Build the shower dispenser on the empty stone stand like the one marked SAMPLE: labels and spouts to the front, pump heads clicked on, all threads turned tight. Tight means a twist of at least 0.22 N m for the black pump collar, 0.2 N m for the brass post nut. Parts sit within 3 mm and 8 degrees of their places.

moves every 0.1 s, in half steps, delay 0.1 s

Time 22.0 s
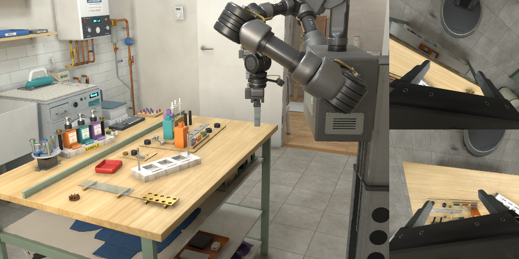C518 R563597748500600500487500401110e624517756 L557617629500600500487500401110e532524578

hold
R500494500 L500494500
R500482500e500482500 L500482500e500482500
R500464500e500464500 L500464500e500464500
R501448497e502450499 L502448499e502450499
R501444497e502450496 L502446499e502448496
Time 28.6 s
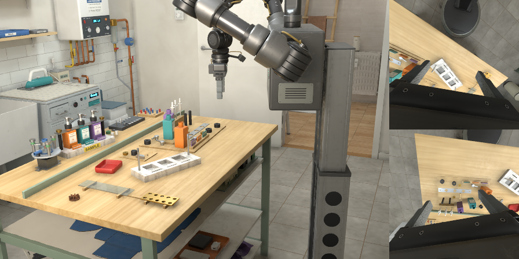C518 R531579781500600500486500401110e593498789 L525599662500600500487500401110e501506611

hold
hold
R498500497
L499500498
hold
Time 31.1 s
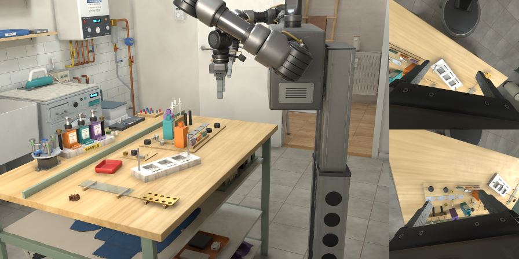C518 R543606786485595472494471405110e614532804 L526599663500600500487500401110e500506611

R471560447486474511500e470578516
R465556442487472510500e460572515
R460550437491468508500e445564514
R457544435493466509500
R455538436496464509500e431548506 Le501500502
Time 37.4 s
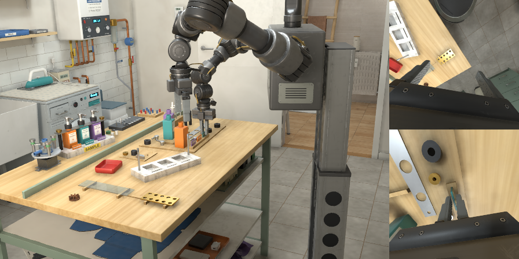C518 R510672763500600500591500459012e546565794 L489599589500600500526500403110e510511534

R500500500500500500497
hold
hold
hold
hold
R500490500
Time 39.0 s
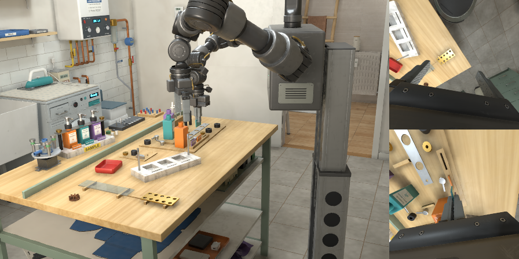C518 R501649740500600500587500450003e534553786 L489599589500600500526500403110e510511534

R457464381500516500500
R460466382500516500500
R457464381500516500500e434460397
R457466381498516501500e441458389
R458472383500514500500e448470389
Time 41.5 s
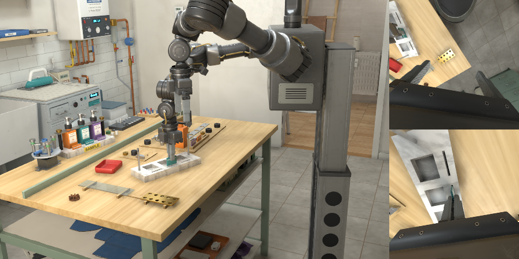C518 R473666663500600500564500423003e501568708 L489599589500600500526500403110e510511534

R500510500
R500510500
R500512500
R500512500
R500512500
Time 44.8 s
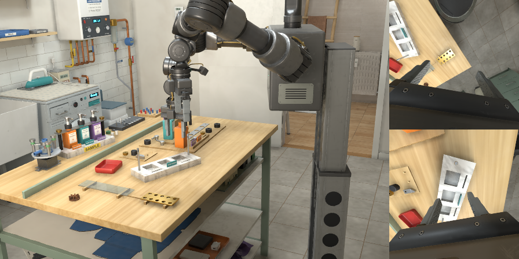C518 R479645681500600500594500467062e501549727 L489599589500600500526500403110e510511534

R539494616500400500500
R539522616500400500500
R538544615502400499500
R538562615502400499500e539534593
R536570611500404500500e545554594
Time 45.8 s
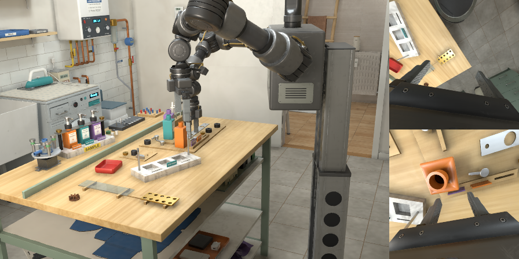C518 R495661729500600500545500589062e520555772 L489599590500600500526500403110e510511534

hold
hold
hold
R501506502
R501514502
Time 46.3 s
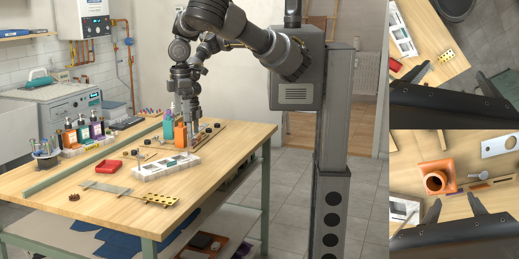C518 R496663731500600500540500592062e521557773 L489599589500600500526500403110e510511534

R501526502
R499532503
R501534502
R500532500501498502500
R500522500
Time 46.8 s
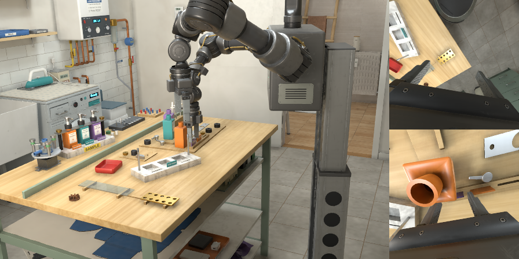C518 R496669731500600500540500592062e521562773 L489599589500600500526500403110e510511534

R500512500500500500494
hold
hold
R500500500500500500494
hold
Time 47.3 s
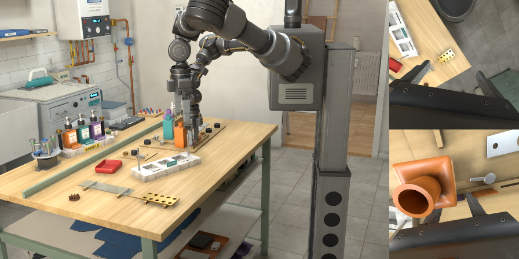C518 R496672731500600500540500592050e521564772 L489599589500600500526500403110e510511534

R500500500500500500494
hold
R500500500500500500494
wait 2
R500488500
R502474499
R500450496
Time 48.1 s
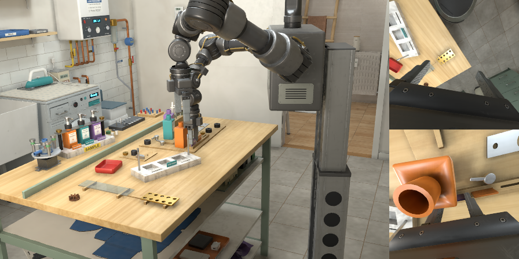C518 R496672731500600500540500592049e521564772 L489599589500600500526500403110e510511534

R500432488500502500500
R496416465500508500500
R493412437500516500500e474440464
R488406405502522499500
R483406382502528499500
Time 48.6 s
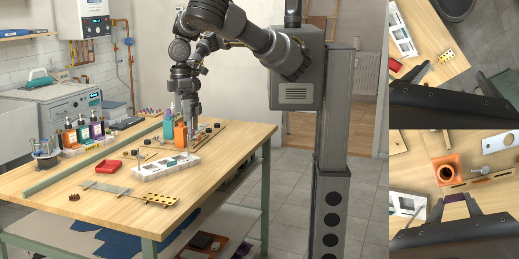C518 R495657727500600500543501590049e519553771 L489599589500600500526500403110e510511534

R481416371502530499500
R482436369499532498500
R483486370499532498500e452496389
R484540375500532500500
R486590390500526500500
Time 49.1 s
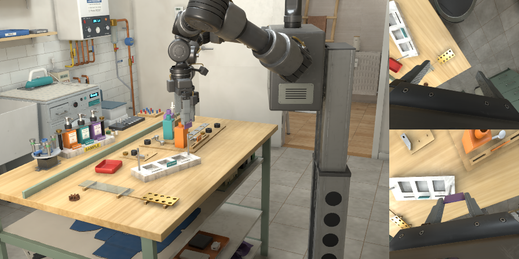C518 R490637694500600500566500575049e507543747 L489599589500600500526500403110e510511534

R487612412498522501500
R491596445498514501500
R495564473499508503500
R498540492
R502534499
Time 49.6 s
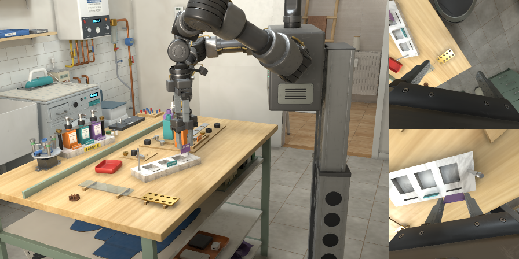C518 R488658675501600500577499563049e501561726 L489599589500600500526500403110e510511534

R501530502
R501524502
R500514500
R500504500
hold
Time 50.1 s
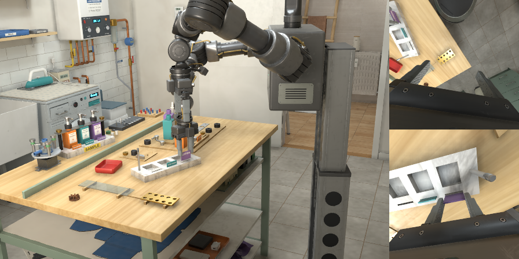C518 R488665674500600500578500563049e501566725 L489599589500600500526500403110e510511534

hold
hold
hold
R498504501
R498506501
R501510502
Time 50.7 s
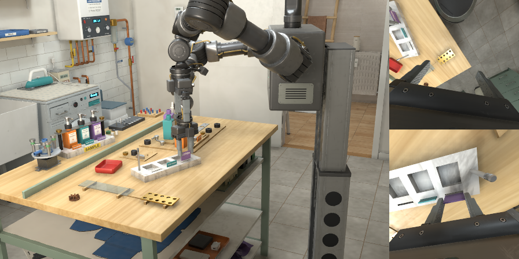C518 R488665674500600500578500563049e501566725 L489599589500600500526500403110e510511534

R500510500
R500512500
R500512500
R501512502
R501512502e500502496
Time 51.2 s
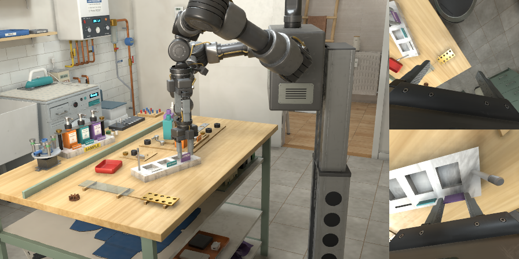C518 R487668675500600500578500563049e501568725 L489599589500600500526500403110e510511534

R500512500
R500510500
R500512500
R500510500
R500506500
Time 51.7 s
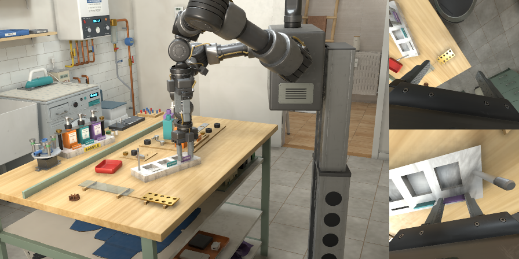C518 R488671675500600500577500563049e502569724 L489599589500600500526500403110e510511534

hold
hold
R500504500500500500510
R501504502500500500509
hold
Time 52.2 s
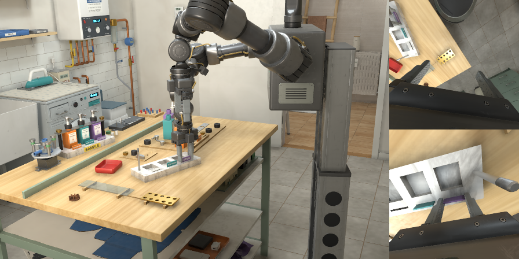C518 R487671675500600500578500563053e502569724 L489599589500600500526500403110e510511534

hold
R500496500
R500488500
R500476500
R500460500
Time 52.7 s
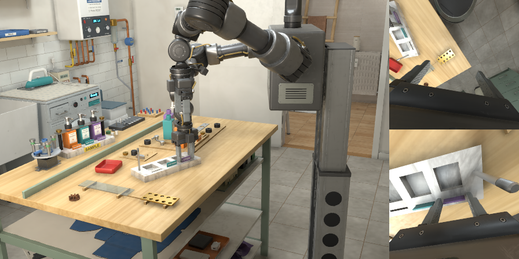C518 R488671675500600500577500563058e502569724 L489599589500600500526500403110e510511534

R500448500
R502444503500498500500
R504442511500498500504
R507426535500494500500
R513410565500488500500e514424573
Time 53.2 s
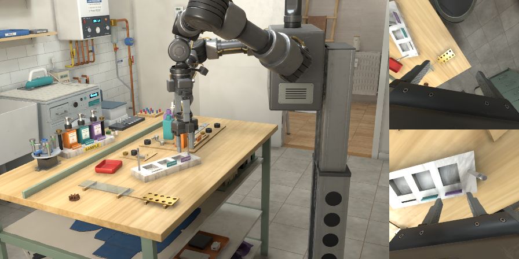C518 R488661675500600500577500564058e501561727 L489599589500600500526500403110e510511534

R520410595499482498500e526420599
R526430615499478498500e538436610
R527468628499476498500
R526504629500476500500
R526534629502476499500
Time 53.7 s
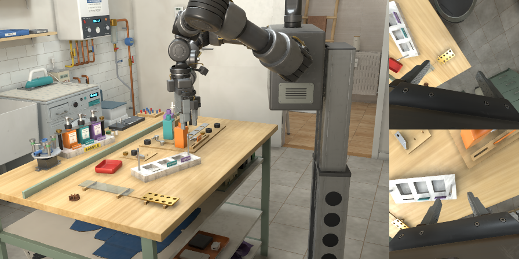C518 R493641698499600500567501575062e508545751 L489599589500600500526500403110e510511534

R525548627502476499500
R526558626502476499500e563532593
R526560626500476500500e567532586
R526560617500478500500e564528576
R523556605500480500500
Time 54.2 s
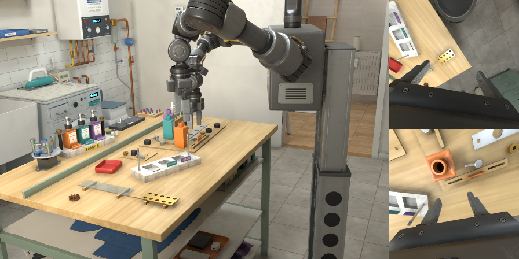C518 R499653730500600500550500587062e523552776 L489599589500600500526500403110e510511534

R515542575500486500500
R510532548500490500500
R502512520
hold
hold
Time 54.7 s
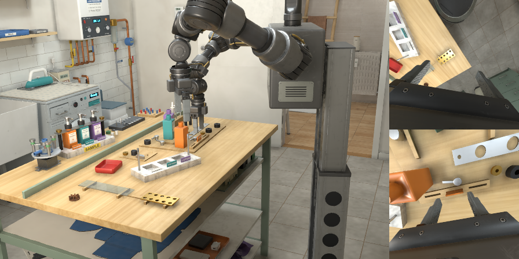C518 R502663747500600500539500592062e533557786 L489599589500600500526500403110e510511534

hold
hold
R500506500
R500512500
R500524500
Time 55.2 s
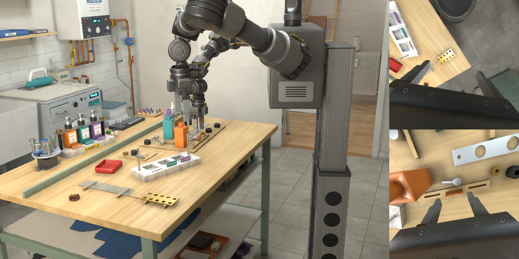C518 R503663747500600500539500592062e533557786 L489599589500600500526500403110e510511534

R499532498
R502536499
R500532500
R500522500
R500510500501500502494
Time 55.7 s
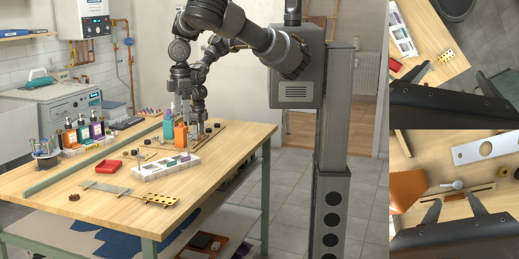C518 R502671747500600500540500592062e532562784 L489599589500600500526500403110e510511534

hold
hold
hold
R500500500500500500494
hold
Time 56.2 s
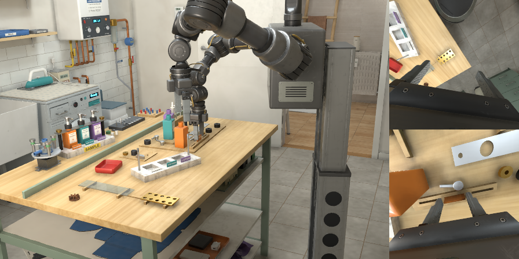C518 R502671747499600500540500592050e532563784 L489599589500600500526500403110e510511534

R500500500500500500494
hold
R500500500500500500494
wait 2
R500490500
R500476500
R500454500
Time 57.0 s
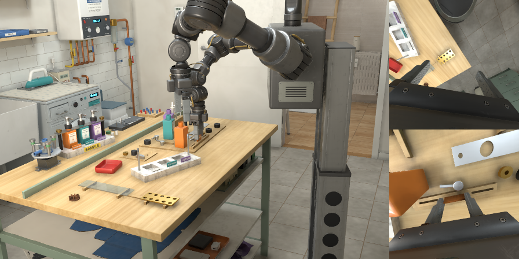C518 R502671747499600500540500592049e532563784 L489599589500600500526500403110e510511534

R502436499
R502420499
R500412500e509438507
R500418500e510442506 Le500500500
R499428498
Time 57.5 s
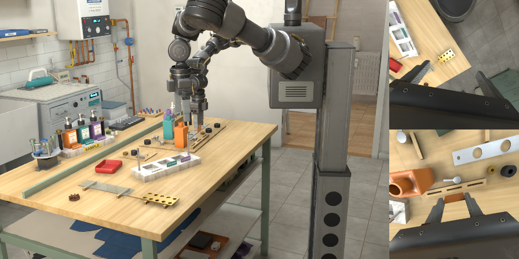C518 R503657747499600500540500592049e535552787 L489599589500600500526500403110e509510534

R503450501
R498464501
R500486500
R500496500
hold
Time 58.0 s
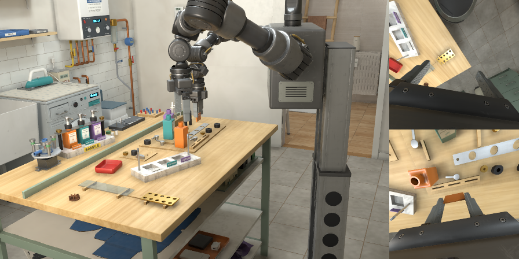C518 R502643747499600500540500592049e537545788 L489599589500600500526500403110e510511534

hold
B500500505
B500500519
B500500538
L501500495 B500500550
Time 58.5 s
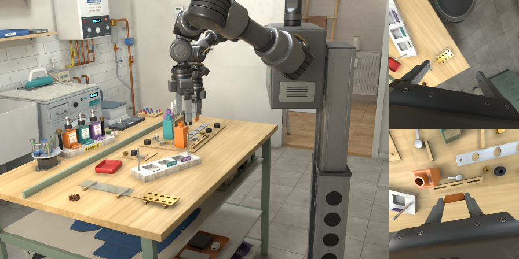C518 R501643746499600500538500593049e534545787 L490599587500600499528499404110e512511533

R498498492 B500500548
B500500535
R501500502 B500500517
R502502510 L499498509
hold
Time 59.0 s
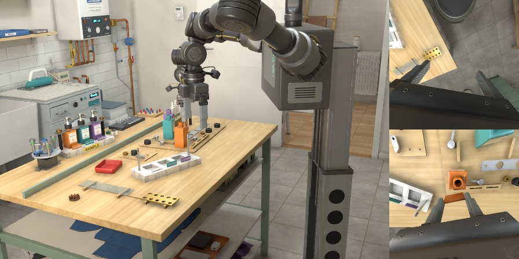C518 R488643729499600501524499597049e515545775 L500599571500600500541500409110e529511521

hold
hold
hold
hold
hold
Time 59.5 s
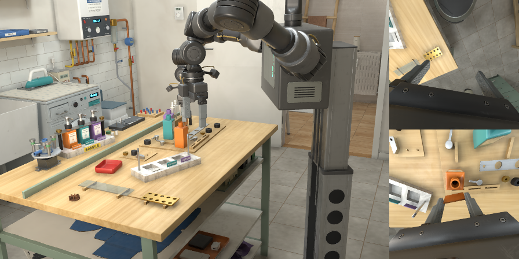C518 R488643730499600500525500597049e516545776 L499599572500600500541500409110e528511521

hold
R496494489500502500500
R490488470500506500500
R478486440500514500500
R468490416500520500500
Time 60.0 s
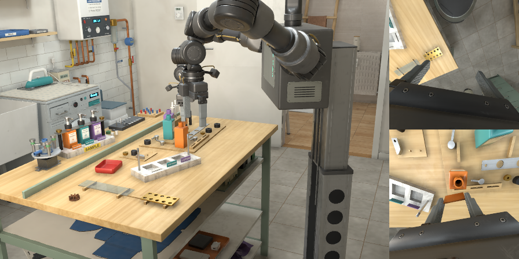C518 R487642728499600500526500596049e514544774 L500599573500600499541500409110e528511521

R461502397500524500500
R460514389500524500500
R458522385500526500500e439518391
R457526382500526500500e445520389
R457526383500526500500e454524385
